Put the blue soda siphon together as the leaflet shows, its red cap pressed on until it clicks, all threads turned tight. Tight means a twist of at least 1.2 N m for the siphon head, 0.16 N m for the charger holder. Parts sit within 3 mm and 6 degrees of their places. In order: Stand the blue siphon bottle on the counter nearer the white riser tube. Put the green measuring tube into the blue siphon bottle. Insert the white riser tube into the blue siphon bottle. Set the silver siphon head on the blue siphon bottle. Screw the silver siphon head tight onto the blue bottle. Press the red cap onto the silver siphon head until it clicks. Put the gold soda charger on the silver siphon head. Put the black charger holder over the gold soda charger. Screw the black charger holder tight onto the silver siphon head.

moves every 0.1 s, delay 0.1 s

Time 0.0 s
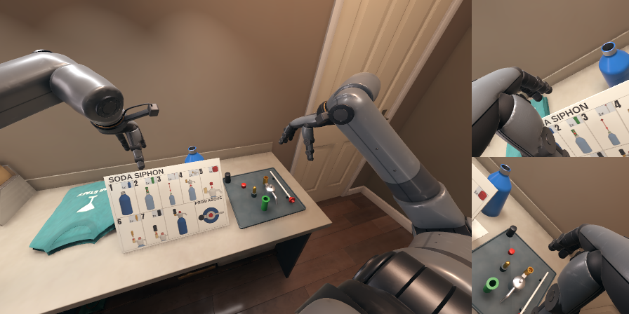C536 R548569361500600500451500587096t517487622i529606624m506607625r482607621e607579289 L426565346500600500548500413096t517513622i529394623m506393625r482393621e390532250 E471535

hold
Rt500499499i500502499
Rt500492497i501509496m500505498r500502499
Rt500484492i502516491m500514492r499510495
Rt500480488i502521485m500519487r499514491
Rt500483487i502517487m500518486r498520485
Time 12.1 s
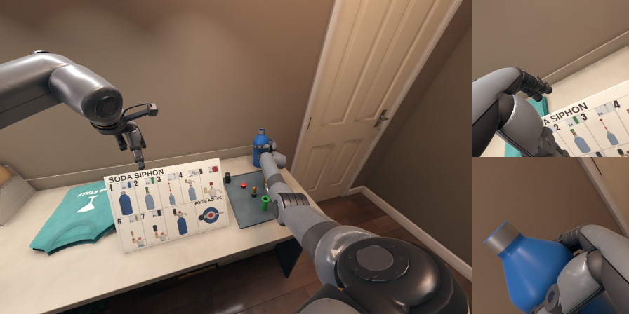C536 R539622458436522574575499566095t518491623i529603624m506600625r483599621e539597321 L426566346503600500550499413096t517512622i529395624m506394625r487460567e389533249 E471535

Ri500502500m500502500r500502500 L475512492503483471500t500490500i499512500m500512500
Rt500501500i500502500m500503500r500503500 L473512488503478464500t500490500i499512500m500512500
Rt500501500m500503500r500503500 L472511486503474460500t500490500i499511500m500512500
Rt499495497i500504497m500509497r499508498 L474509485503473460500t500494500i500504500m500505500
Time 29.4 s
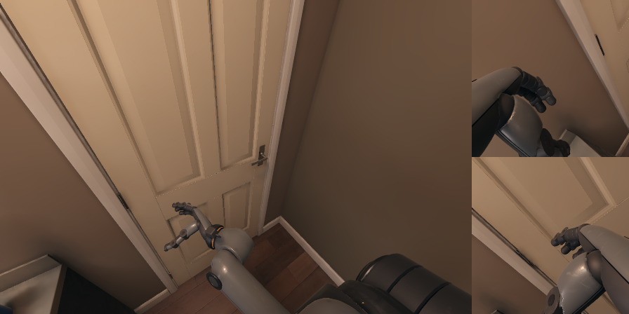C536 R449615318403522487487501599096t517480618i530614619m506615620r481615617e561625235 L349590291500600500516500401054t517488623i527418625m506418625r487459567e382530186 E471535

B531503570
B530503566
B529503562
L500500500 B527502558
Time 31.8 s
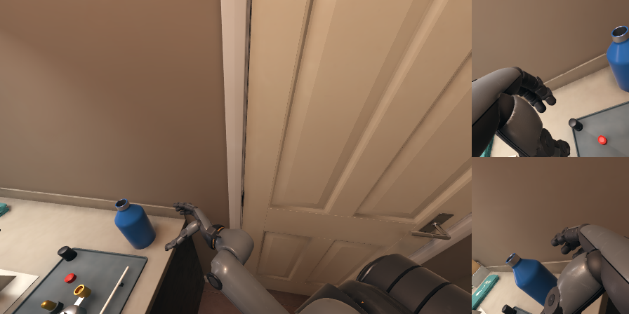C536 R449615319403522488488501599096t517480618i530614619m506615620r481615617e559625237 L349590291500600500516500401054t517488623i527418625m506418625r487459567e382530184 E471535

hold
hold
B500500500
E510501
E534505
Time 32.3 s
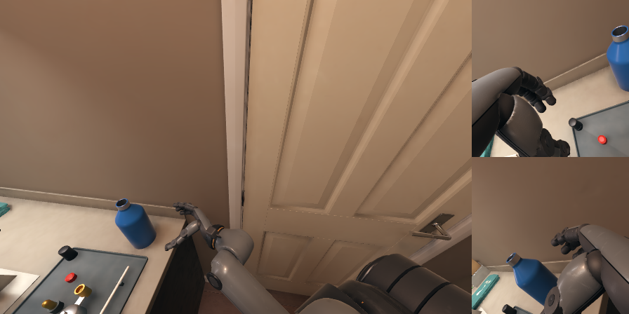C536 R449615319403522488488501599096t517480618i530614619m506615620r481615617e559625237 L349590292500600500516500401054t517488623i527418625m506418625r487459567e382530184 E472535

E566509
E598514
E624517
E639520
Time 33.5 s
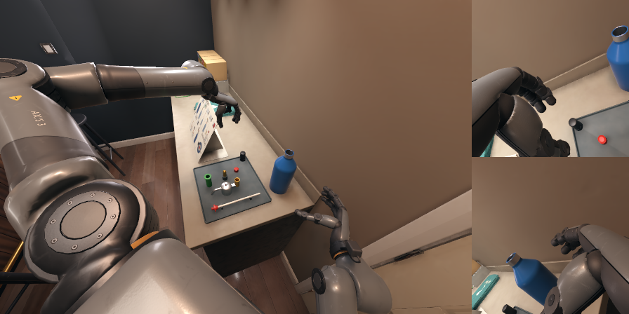C545 R560611314446522582584501555096t517480618i530614619m506615620r481615617e535622179 L491586392500600500418500442054t517488623i527418625m506418625r487459567e409527315 E535544

hold
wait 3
B501500501
B503500502
B505500503
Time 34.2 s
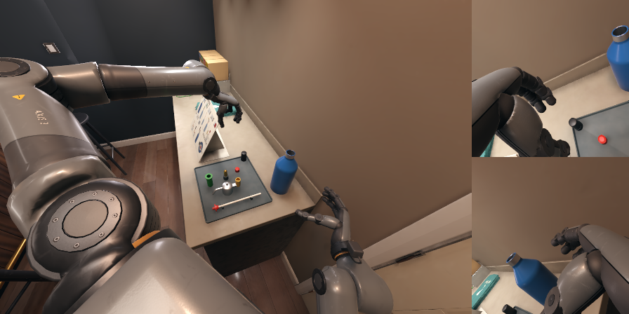C545 R560611314447522582584501554096t517480618i530614619m506615620r481615617e535622179 L492586392500600500418500443054t517488623i527418625m506418625r487459567e410527315 E536544

B507500503
B508500504
B509500504
B510500504
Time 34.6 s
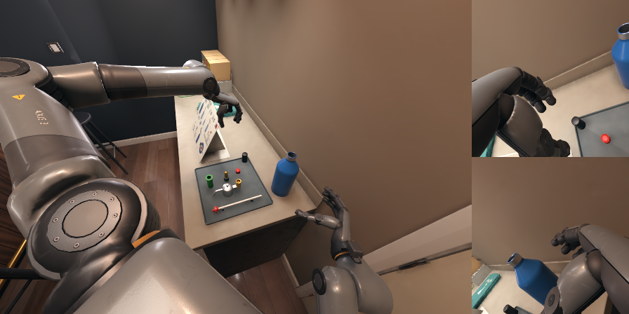C545 R560611314447522582584501554096t517480618i530614619m506615620r481615617e534622179 L492586392500600500418500443054t517488623i527418625m506418625r487459567e410527315 E536544

B510500504
B509500504
B509500505
B508500505
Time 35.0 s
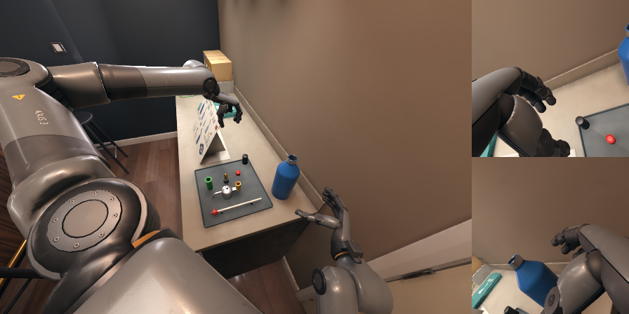C545 R560611314447522582584501554096t517480618i530614619m506615620r481615617e534622179 L492586392500600500418500443054t517488623i527418625m506418625r487459567e409527315 E536544

B507500504
B505500504
B503500503
hold
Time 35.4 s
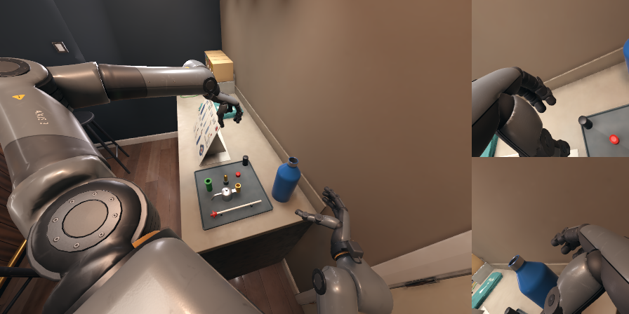C545 R560611313447522582584501554096t517480618i530614619m506615620r481615617e535622179 L492586392500600500418500443054t517488623i527418625m506418625r487459567e410527315 E536544

hold
B500500500
hold
hold
hold
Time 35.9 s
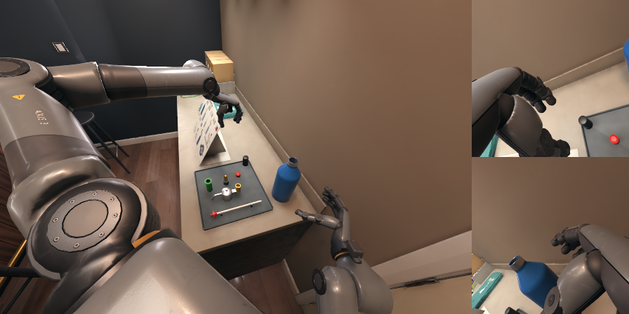C545 R560611314447522582584501554096t517480618i530614619m506615620r481615617e535622179 L492586392500600500418500443054t517488623i527418625m506418625r487459567e410527315 E536544

hold
hold
hold
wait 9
Re513501496
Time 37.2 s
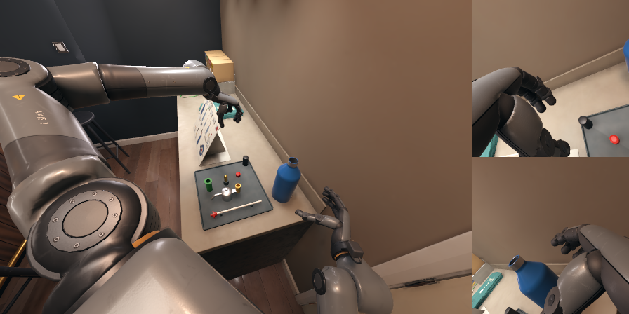C545 R560611314447522582584501554096t517480618i530614619m506615620r481615617e535622179 L492586392500600500418500443054t517488623i527418625m506418625r487459567e410527315 E536544

Re528501492
Re535500491
Re536498492
Re536496493
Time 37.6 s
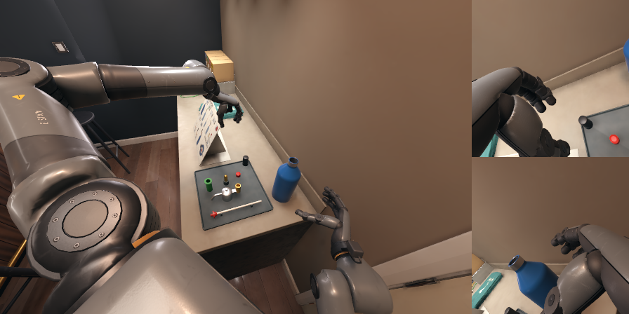C545 R560611314447522582584502554096t517480618i530614619m506615620r481615617e545622177 L492586392500600500418500443054t517488623i527418625m506418625r487459567e410527315 E536544

Re534495495
R500500500e534494497
Re534493498
R500499500e534491499
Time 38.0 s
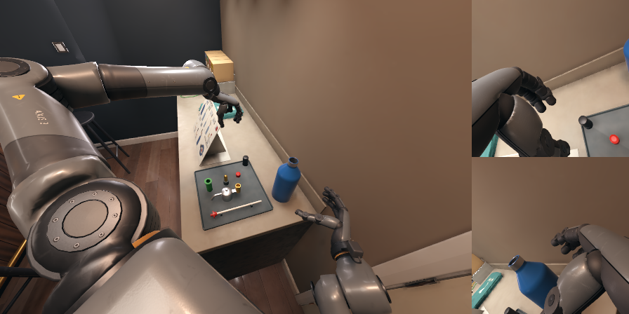C545 R560611313447522582584501554096t517480618i530614619m506615620r481615617e560620174 L492586392500600500418500443054t517488623i527418625m506418625r487459567e410527315 E536544

Re534489501
R498500503e523493505 L494500493500506500500
R494502508500501502500e507501509 L484500483500514500500
R490503512499504502500 L471500472500525500500
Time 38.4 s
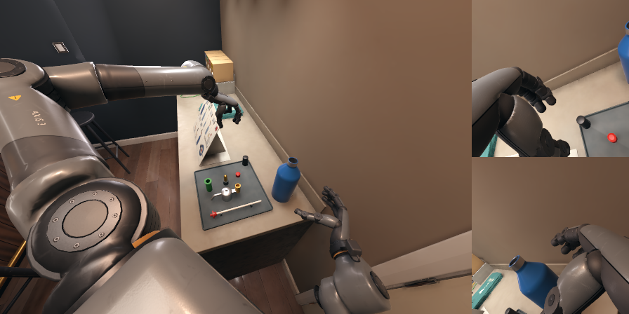C545 R559611315447522582584502554096t517480618i530614619m506615620r481615617e572616175 L490587389500600500414500448054t517488623i527418625m506418625r487459567e408527314 E536544

R489503514498508501500 L460502461500535500500
R491503515496512499500 L460511459499541500500
R495502515496516497500 L466523464499544500500
R498504521497517497500e467512530 L477539475499544500500
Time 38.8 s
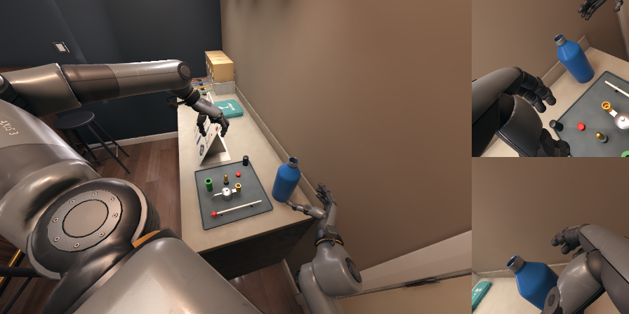C544 R556613321459525588591504542096t517480618i530614619m506615620r481615617e566621183 L475590374500600501400500499054t517488623i527418625m506418625r487459567e402527306 E536544

R497507530499515497500e482508538 L485555484499544500500
R501509534502510498500e503503538 L490563491499543500500
R508513533504505500500e510500531 L492564493499541501500
R513512525504502500500e508499521 L494559493499538501500
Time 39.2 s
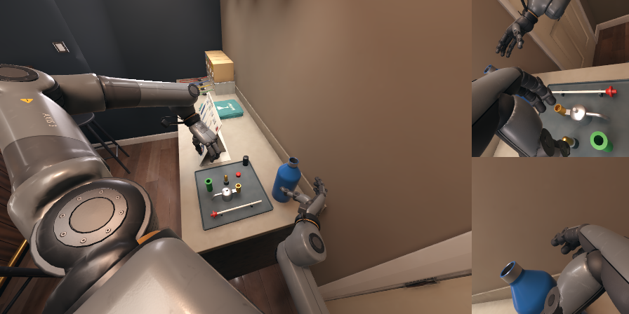C545 R557616334478526594597500523096t517480618i530614619m506615620r481615617e558625197 L468614367500600500420500560054t517488623i527418625m506418625r487459567e408529314 E536544

R515508515503500500500 L495552492500533500500
R511503507 L497539494501523500500
R505500502501500500500 L498526497501513500500e516508513
L499513499500505500500
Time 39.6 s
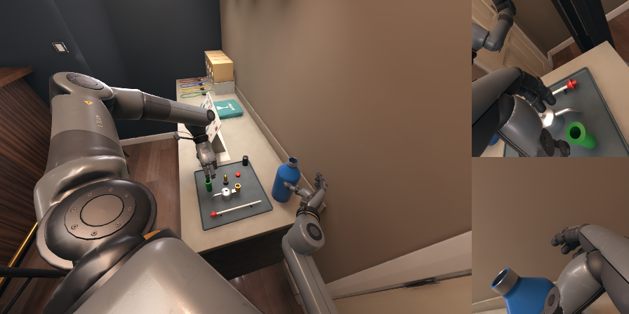C545 R562619340478523595597500523096t517480618i530614619m506615620r481615617e560624204 L466635364500600500453500588054t517488623i527418625m506418625r487459567e420536327 E536544

L500504500
L500501500500500500500
hold
hold
L500507499
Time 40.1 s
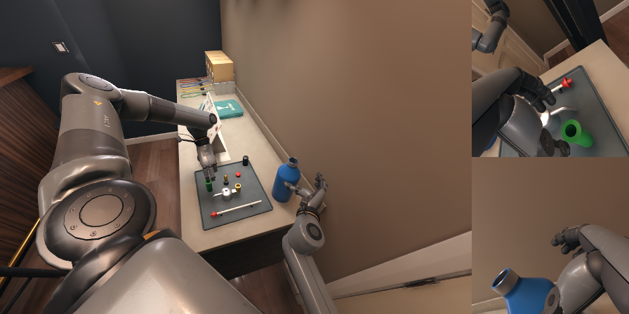C545 R562619340478522595597500522096t517480618i530614619m506615620r481615617e560624204 L466637364500600500455500589054t517488623i527418625m506418625r487459567e423537329 E536544

L499517499501500500500
L499525500
L500528500t500499500i500501500m500501500
L500525500t500495500i500505500m500505500
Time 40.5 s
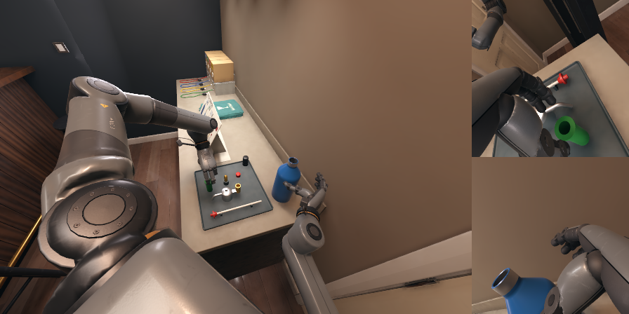C545 R562619340478522595597500522096t517480618i530614619m506615620r481615617e560624204 L466644364500600500455500589054t517488623i527418625m506418625r487459567e425540331 E536544

L500519500
L500511499t500495500i500505500m500505500
Lt500496500i500505500m500505500
Lt500496500
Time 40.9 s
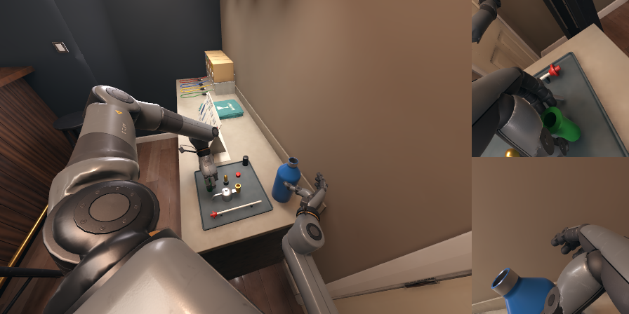C545 R562619340478522595597500522096t517480618i530614619m506615620r481615617e560624204 L466653364500600500455500589045t517484624i526423625m506423625r487459567e427544333 E536544

L500500500t500495499m500503499r500500499
Lt499500500m500501500r500501500
Lt500497500i500505500m500505500
Lt500497501
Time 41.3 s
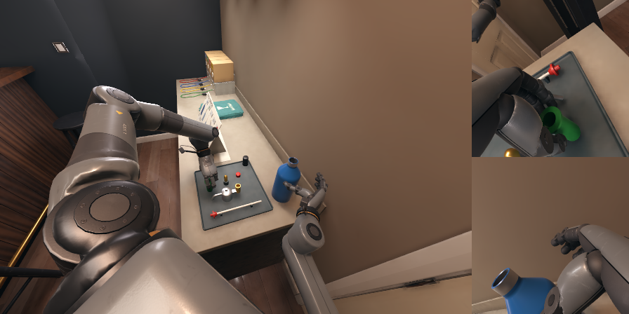C545 R562619340478522595597500522096t517480618i530614619m506615620r481615617e560624204 L466653364500600501455500589037t517480623i526426625m506427624r487460567e428544333 E536544

Lt500496500i500505500m500505500
Lt500496500i500505500m500505500
Lt500495500i500505500m500505500
Li500505500m500505500
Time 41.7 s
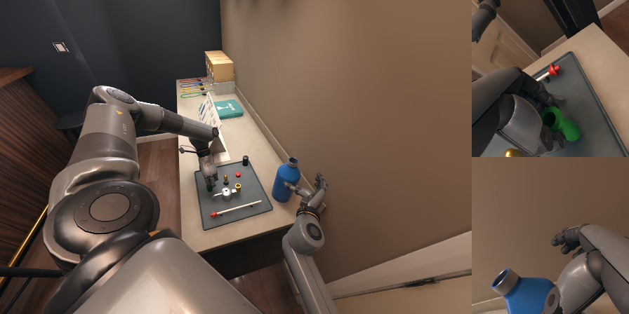C545 R562619340478522595597500522096t517480618i530614619m506615620r481615617e560624204 L466653364500600501455500589027t517476624i525433625m506433624r487460567e428544333 E536544

Lt500501500i500500499m500505500
Lm500502500
Lt501491498i500505499m500502499r500499499
Lt501486497i499507499m500502498r500500497
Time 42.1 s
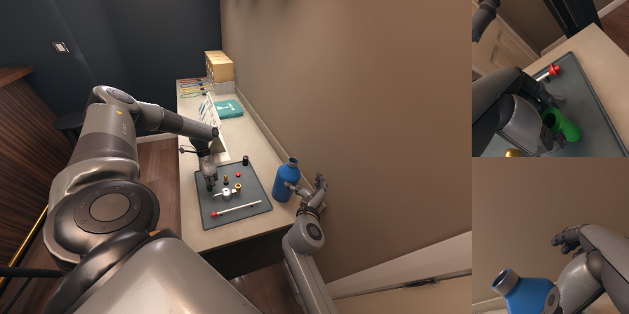C545 R562619340478522595597500522096t517480618i530614619m506615620r481615617e560624204 L466653364500600501455500589025t517477624i525433624m506437625r487460567e428544333 E536544

R497503506 Lt500489498i500505500m500502499
R494506516 L500499500i499506498m500504498r500500497
R492506522 L500491501t501492498i499507498r500500497
R492507524 L500478501r500500497e494487496
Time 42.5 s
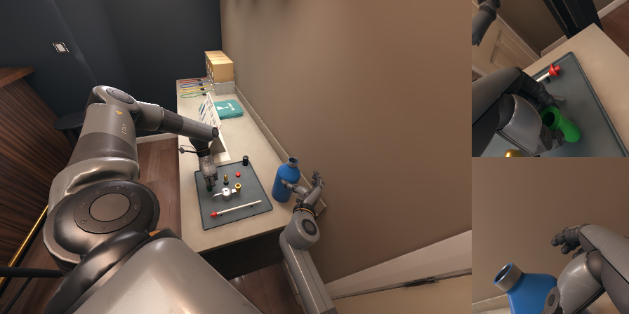C545 R560621345478522595598500522096t517480618i530614619m506615620r481615617e559624208 L466652364500600500455500589022t516473623i525434625m506436624r487460563e427544333 E536544

R493507523 L501467500t501491498r500500497e490481492
R494505521 L502459499t501490498r500500497e487480489
R495504518 L507457499500499501500t501489498i499507499m500505499
R496503515t500501501i500499501m500498501r500498501 L515457499500498501500t502488497i499508498m500505498r500499497
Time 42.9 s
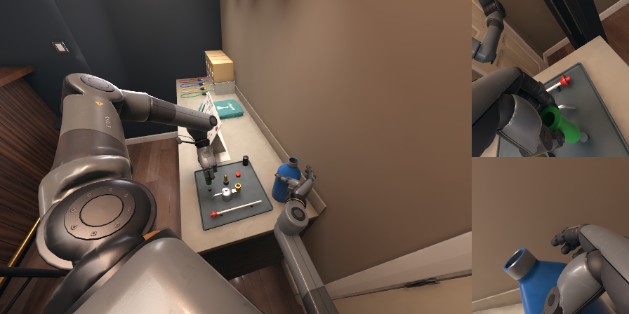C545 R557624355478522595598500522096t517480618i530614619m506615620r481615617e558623217 L466637364500600501455499589022t516473623i525434624m506436624r487460560e423537329 E536544

R498502510i500499500m500499500r500496502 L528459498499495500500
Rt500505502i500497501m500498500r501493504 L543459497499493500500t502488497
Rt500504502i500496502m500497502r500497502 L551461496499492500500m500505498r500499499
R502500499500500501500t500505503m500496503r501495502 L554462496500491500500e513489505
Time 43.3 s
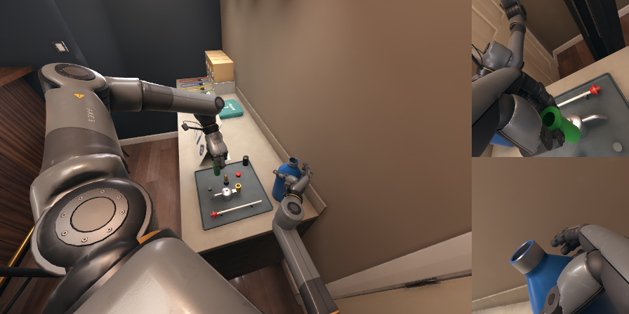C545 R556624359478522595598500522096t517482619i530612620m506613621r482610619e557622222 L481619363500600500448499585021t517473623i525434625m506437624r487459557e421531326 E536544

R503500499i500497502r501494501 L555463496500490500500e516488506
R502500500t500504502i500496502m500495502 L555464496500490500500e519489507
R502500501t500506502i500496502m500494501r500496501 L553465496500491500500e520490507
R502500501i500496502r501494500 L554463496500491499500e522490507
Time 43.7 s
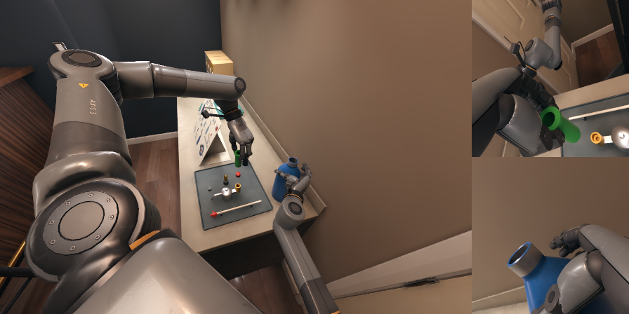C545 R557625359478522595598500522096t517486622i529608622m506608624r482604621e557622222 L505602362499600500436499577021t517473623i525434625m506437624r487458557e428527329 E536544

R502500500t500504501m500496500 L555466496500491499500e527490508
R502500499i500497501m500494500r500495500 L557471496500491500500e532490508
R502500500t500497499i500498501m500494500r500495500 L561479495500490500500e537492508
R502500500t500496499m500494501r501494500 L563488495500490499500e541495508
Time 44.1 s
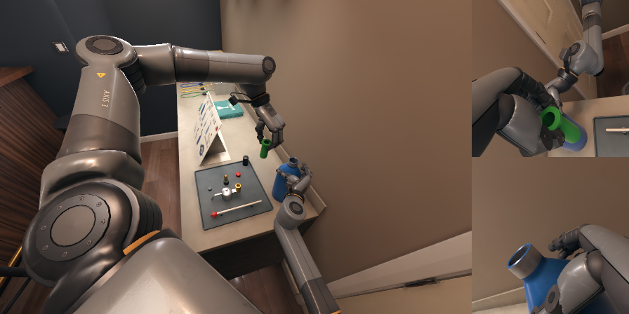C545 R558624359478522595598500522096t517490623i529604624m506601624r483598621e558622222 L530588360499600500426499567021t517473623i525434625m506437624r487458557e440522333 E536544

Ri499494501m500494501 L559495496500491499500e541498506
Ri499493501m500494501r500495500 L552500497500493499500e537504505
Rm500495500r500495500 L535507497501495499500e524510505
Ri500497499m500496499r501495500 L514514499501497499500e508510504
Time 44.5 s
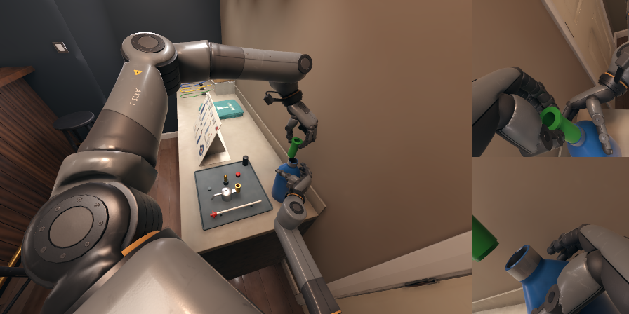C545 R558624359478522595598500522094t517486621i528598625m506594625r483592621e557622222 L554586358499600499418500557021t517473623i525434625m506437624r487458557e458522336 E536544

Ri500497499m500496499r500499500 L502512501501498499500e501507503
Ri500496500m500495500
Ri499494500m500495500 L499501500
Ri499494500m500500501
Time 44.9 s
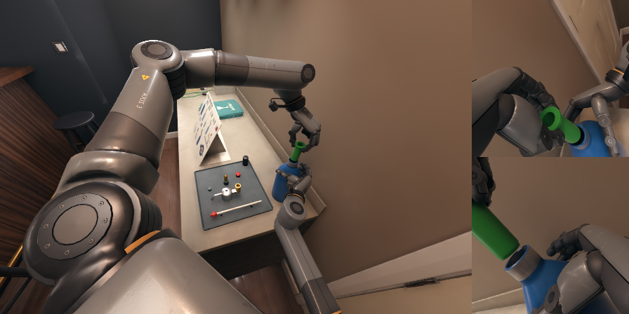C545 R558625359478522595598500522090t517486621i528594625m506590624r483591621e558622222 L556590358500600500417500555021t517473623i525434625m506437624r487458557e461525337 E536544

Rm500501500
R499502500i499495500
R499505500i499494500
R500507500i499494500
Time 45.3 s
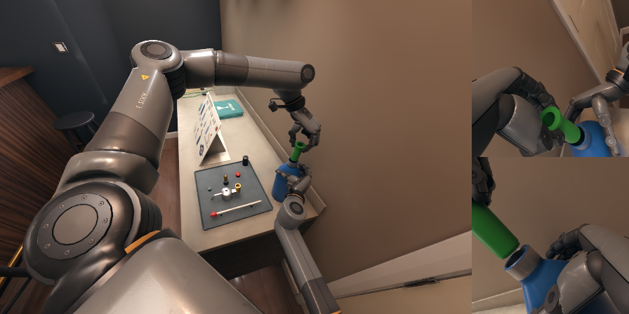C545 R558625359478522595598500522087t518486621i527587625m506592625r483592621e558622222 L556590358500600500417500555021t517473623i525434625m506437624r487458557e460525337 E536544

R500508500i499495500
R500509500i499495500m500499500
R500509500t497504501i500499500m500499500
R500510500t497517505i499492500m500495500r500497500 Li499509498r500499500
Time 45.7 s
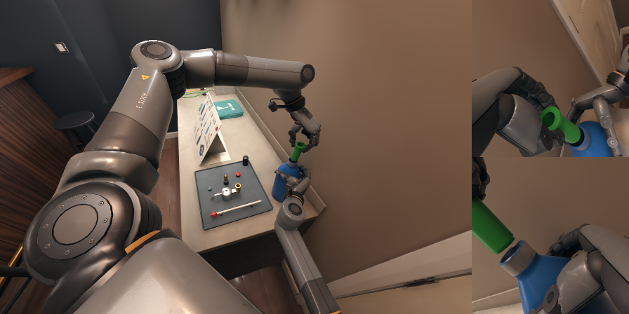C544 R558627359478522595598500522088t520484621i527583625m506593624r483592621e558622223 L556590358500600500417500555021t517473623i525434625m506437624r487458557e460525337 E536544

R501511500t497533505i499483498m500491499r500495500
Rt497548504i498474496m500486499r501493500
R502511501t496547503
Ri498473495m500485499r501492501
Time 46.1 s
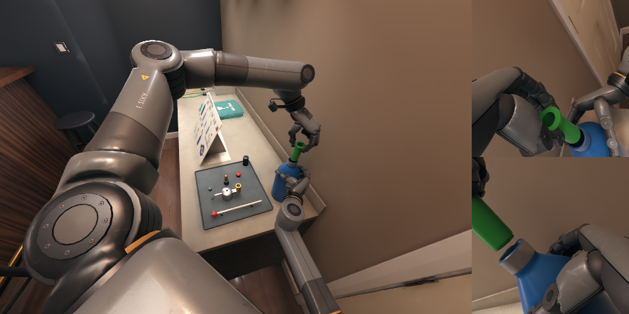C544 R558627359478521595597500523083t522489623i527584625m506593624r483592621e558622223 L556590359500600501417500555021t517473623i525435625m506437624r486457557e461525338 E536544

R504511501t497545502i498474496m500486499r501493501
hold
R505512501 L501503503498500500500
R505514501 L500504505497500499500
R506515501 L500506506497500498500
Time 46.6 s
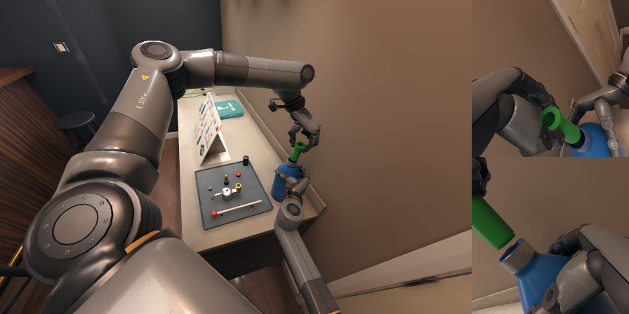C544 R557627360478521595597500523083t522489623i527584625m506593624r483593621e558622223 L556590359500600500417500555021t517473623i525435625m506437624r486457557e461525338 E536544

L500506507497500498500
R506515501 L501507506
L502507504499500499500
L502507503499500500500
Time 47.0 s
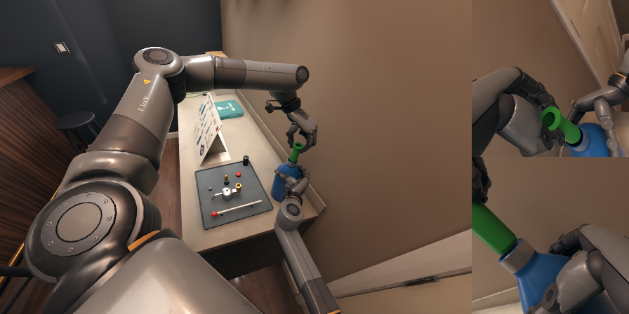C544 R557627360478521595597499523083t523489623i527584625m506593624r483592621e559622224 L556592360503600496417505555021t517473623i525435625m506437624r486457557e461528339 E536544

L502507503
L502508503
L502508503i499509497m500504499
R506516501 L502502503
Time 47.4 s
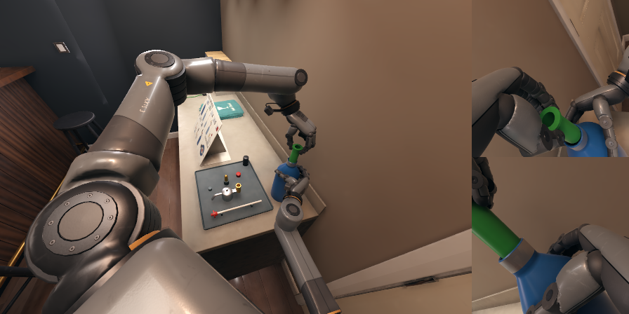C544 R557627360478521595597499523083t523489623i527584625m506593624r483592621e559622224 L556594360503600495417505555021t517473623i525435625m506437624r486457557e461529339 E536544

L503501503
hold
hold
hold
